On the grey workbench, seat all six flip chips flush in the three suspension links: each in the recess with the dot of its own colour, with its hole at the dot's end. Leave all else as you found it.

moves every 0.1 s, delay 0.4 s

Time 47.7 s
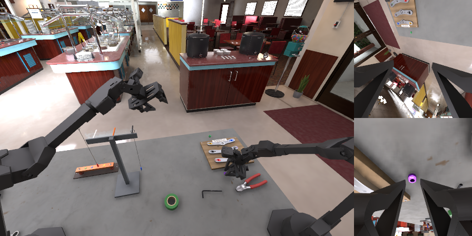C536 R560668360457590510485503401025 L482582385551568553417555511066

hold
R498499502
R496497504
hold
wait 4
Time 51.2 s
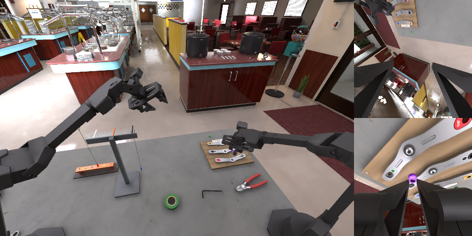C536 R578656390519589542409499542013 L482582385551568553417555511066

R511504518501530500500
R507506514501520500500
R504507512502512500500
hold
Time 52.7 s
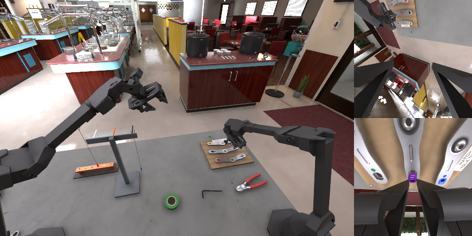C536 R586661401542589518461500592013 L482582385551568553417555511066

R501500501
hold
hold
hold
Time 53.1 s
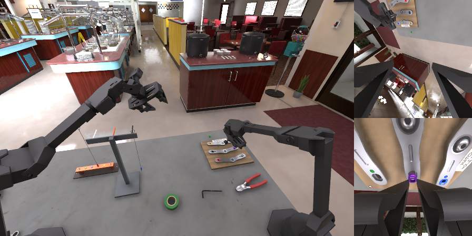C536 R587662401542589518462499592013 L482582385551568553417555511066

R498496503
R496495505
R496496506
R496497506
hold
R498498504
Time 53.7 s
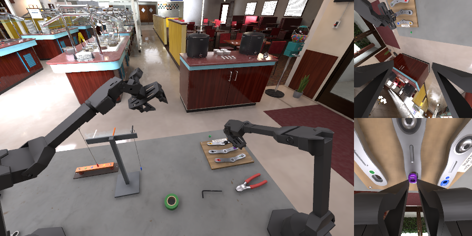C536 R587662401543589518462500592013 L482582385551568553417555511066

hold
hold
hold
R498493501
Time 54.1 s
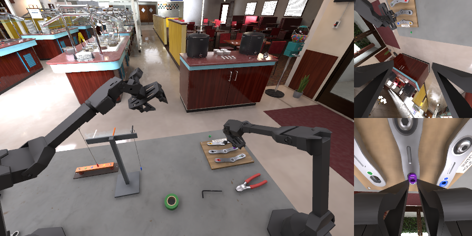C536 R587663401543589518462500593013 L482582385551568553417555511066

R499489499
R499489498
hold
hold
hold
R499488500
hold
hold
R500491501
R501494502
R501495502
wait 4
R501496502
R501498502
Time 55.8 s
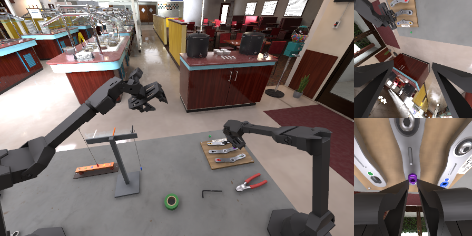C536 R587663401543589518462500592013 L482582385551568553417555511066

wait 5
R501498502501500501510
R501498502501500501505
hold
R501498501
R498487504502499501500
R492469510504497502500
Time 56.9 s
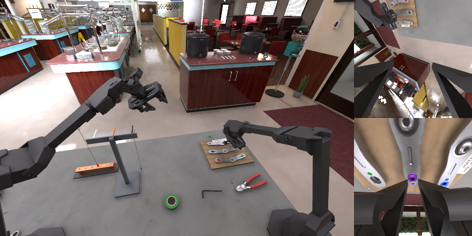C536 R587663401543589518462500592018 L482582385551568553417555511066

R481461521505491501500
R466464536505482499500
R451472549505473497507
R442485557505467495500
R438495560505466495500
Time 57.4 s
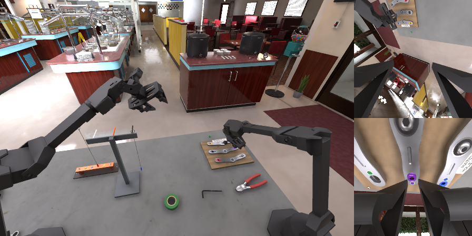C536 R586662402543589518460501592018 L482582385551568553417555511066

R439499559505468496500
R445505552505472497500
R456512542505478498500
R469517529504485499500
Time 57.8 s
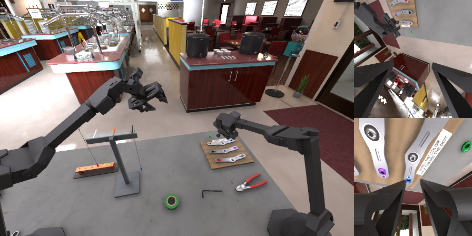C536 R573655416538587532436500577025 L482582385551568553417555511066

R482519516502491499500
R492514507
R496506504
hold
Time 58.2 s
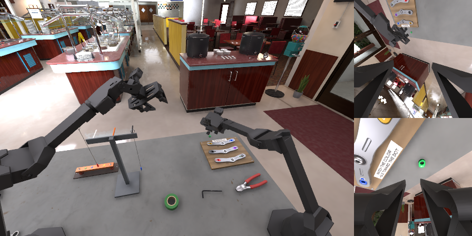C536 R557659430530584545417501555025 L482582385551568553417555511066

hold
hold
hold
hold
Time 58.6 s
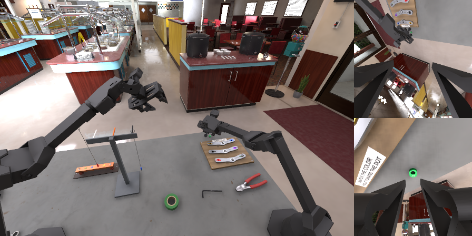C536 R555665433529584546414501551025 L482582385551568553417555511066

hold
R498495502502502501500
R497495502503503501500
R496497502503503501500
R496497502
hold
R497494503
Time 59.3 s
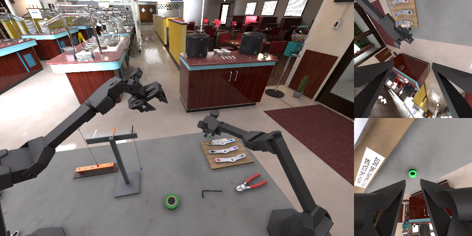C536 R555665433529584546414501551025 L482582385551568553417555511066

hold
hold
hold
R497493503
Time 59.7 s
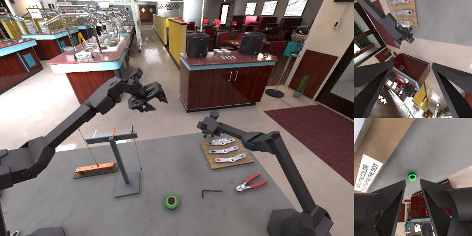C536 R554667432530584546415500553025 L482582385551568553417555511066

R497494503
hold
R497494503
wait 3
R497494503
hold
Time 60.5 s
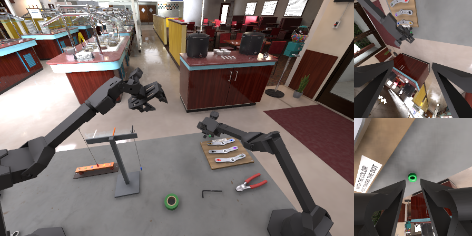C536 R554667432530584546416500554025 L482582385551568553417555511066

R498495503
hold
hold
R498494502
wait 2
R498494502501500500484
hold
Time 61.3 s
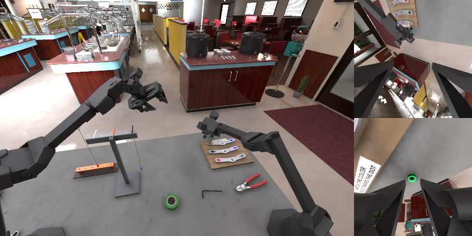C536 R554668432530583546416500554025 L482582385551568553417555511066

hold
hold
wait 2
R498492503502499501490
hold
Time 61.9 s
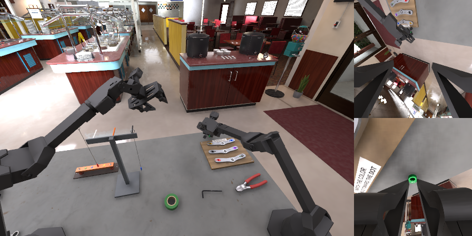C536 R554668432530583546416501554013 L482582385551568553417555511066

hold
R498492502
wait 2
R498466502504500502500
R501443500506502503500
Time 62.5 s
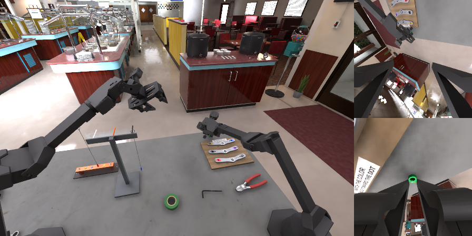C536 R554668433530583546416500554013 L482582385551568553417555511066

R514432486505507503500
R529427469505513504500
R543441452505518504500
R553458440504522504500
R558471434504524503500
R558479433503524503500
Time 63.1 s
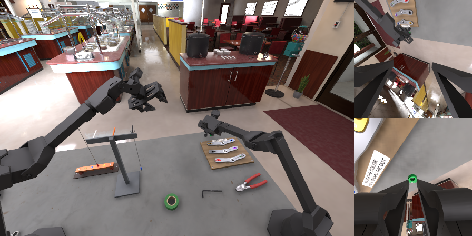C536 R556662430531583545418500557013 L482582385551568553417555511066

R556484436503523502500
R552488441503521502500
R545492450503518502500
R536497460503514502500
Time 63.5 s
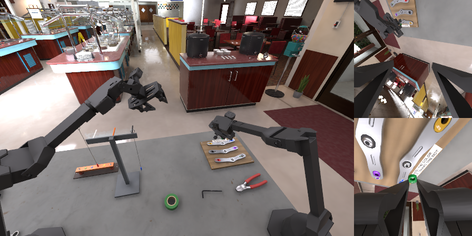C536 R572655411540584536434499575013 L482582385551568553417555511066

R525504472502509501500
R516510483501505500500
R509507492501503500500
hold
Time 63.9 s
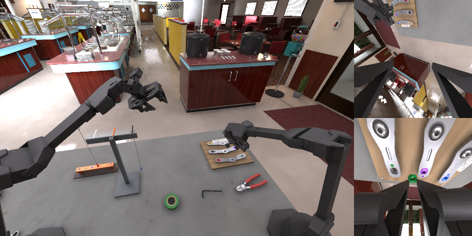C536 R587656392547584526453500588013 L482582385551568553417555511066

hold
hold
hold
hold
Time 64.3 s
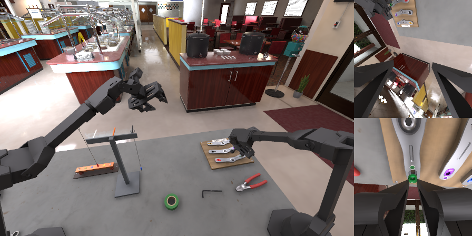C536 R592661386549584522458501591013 L482582385551568553417555511066

hold
R500500502501499500500
R499503502501498500500
R498504502
R498505501
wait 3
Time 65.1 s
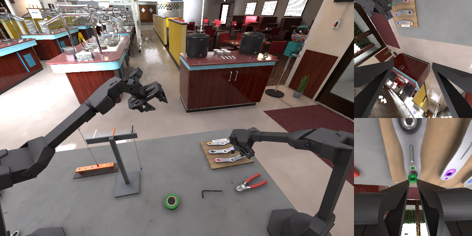C536 R592661386549584522458500591013 L482581385551568553417555511066

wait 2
R501500501
hold
R502501502
R502502501
R502502501
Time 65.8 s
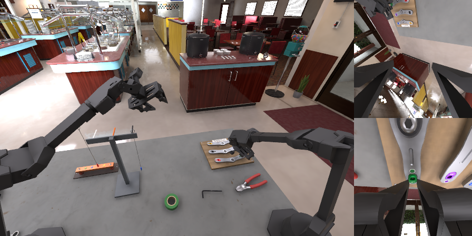C536 R592663386549584523458500591013 L482581385551568553417555511066

R501502501
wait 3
R501502500500500500510
R501502500500500500506
hold
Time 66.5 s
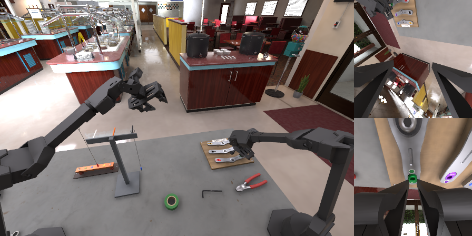C536 R592663387549584523457500590013 L482581385551567553417555511066

hold
R500493502501500501500
R499478505503500502500
R500461504504501502500
R504445499505502503500
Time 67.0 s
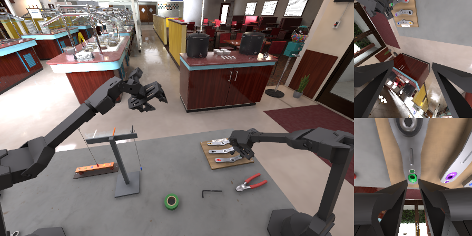C536 R592663387549584523457500590018 L482581385551567553417555511066

R509438491506503502521
R516444479504504502500
R520454472503505501500
R521465470
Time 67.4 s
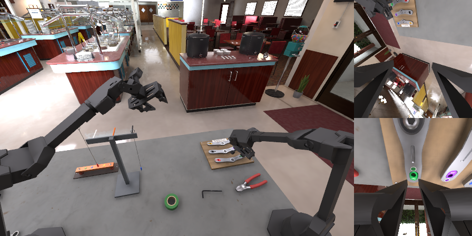C536 R593660386549584522457501590019 L482581385551567553417555511066

R518472475502504501500
R513478482
R509483488
hold
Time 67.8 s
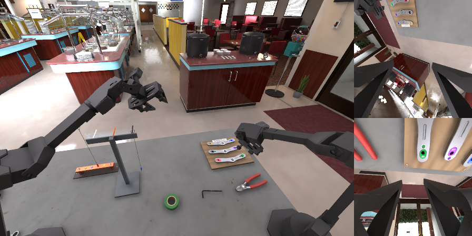C536 R597647380550584521461500592040 L482581385551567553417555511066

hold
hold
R502490499
R499494505502500502500
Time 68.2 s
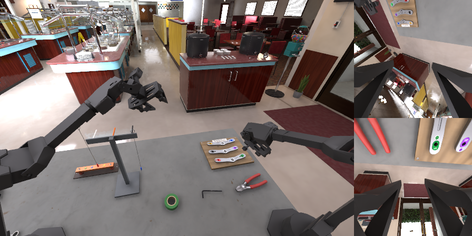C536 R600643375550584520463500593040 L482581385551567553417555511066

R493500514501500503500
R485509527500499506500
R478521538499498508500
R477530540498498509460
R481534534499498508500
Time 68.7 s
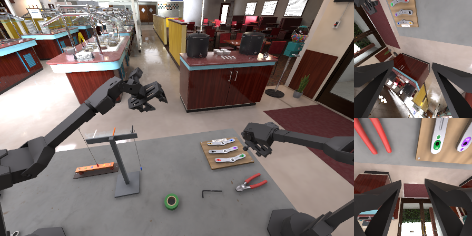C536 R601643374550584519463500593040 L482581385551567553417555511066

R488532523
R495528512500499503500
R498520505
R500512502500500501500
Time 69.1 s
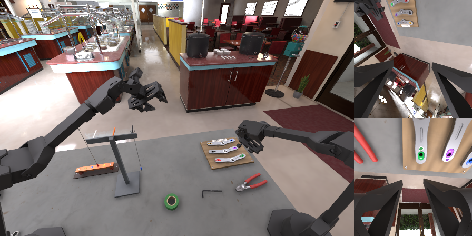C536 R596648382544588519462500592036 L482581385551567553417555511066

hold
hold
hold
hold
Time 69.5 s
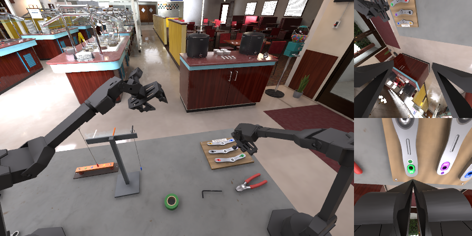C536 R593658387540590518461499592000 L482581385551567553417555511066

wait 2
R501501501
R500504501500499499500
R500506501
R500507501
R499506500501499500500
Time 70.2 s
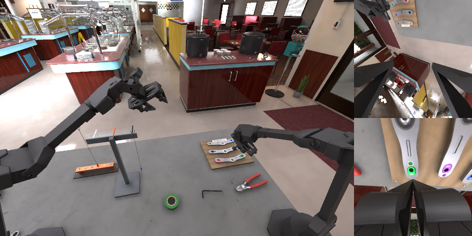C536 R593659387540590518461500592000 L482581385551567553417555511066

R499504500
hold
hold
hold
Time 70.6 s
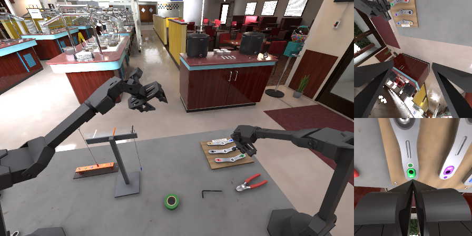C536 R593661387540590517460500592000 L482581385551567553417555511066

R499502501
R499504501
R499505501
R499506501
hold
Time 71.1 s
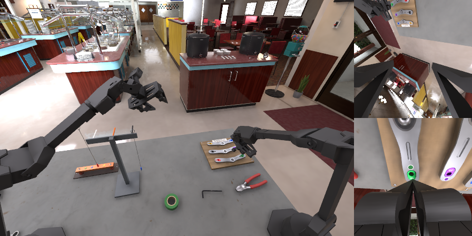C536 R593662387540590518460500592000 L482581385551567553417555511066

hold
hold
R498486503502500501500
R497468505504500502500
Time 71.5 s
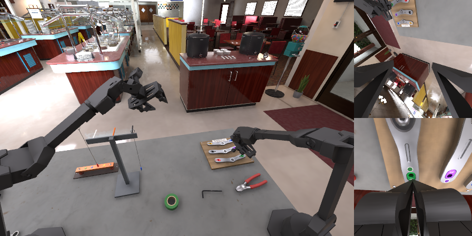C536 R593663387540590518460499592000 L482581385551567553417555511066

R497451505
R497436506506500502540
R498433506
R498438504
R498448503
R498458503
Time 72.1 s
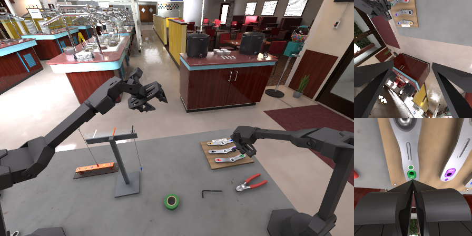C536 R593660387541590517460501592000 L482581385551567553417555511066

R498468503
hold
hold
hold
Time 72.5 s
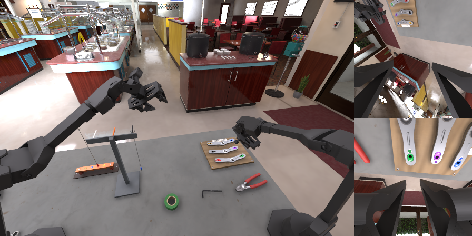C536 R593646388541589518460499592028 L482581385551567553417555511066

hold
hold
hold
hold
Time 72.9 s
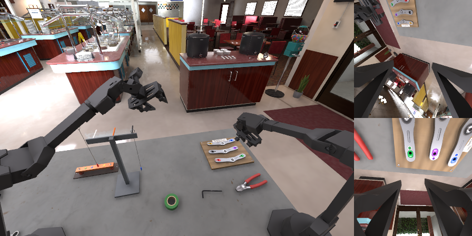C536 R593643388541589518460499592040 L482581385551567553417555511066

hold
hold
hold
hold
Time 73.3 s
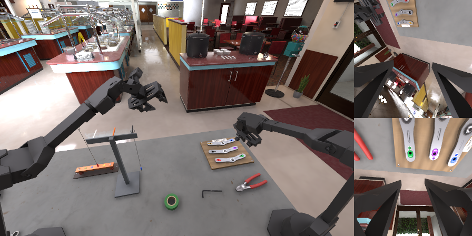C536 R593642388541589518460499592040 L482581385551567553417555511066

hold
hold
hold
hold
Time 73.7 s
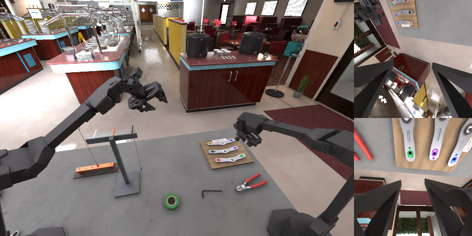C536 R593642388541589519460499592040 L482581385551567553417555511066

done
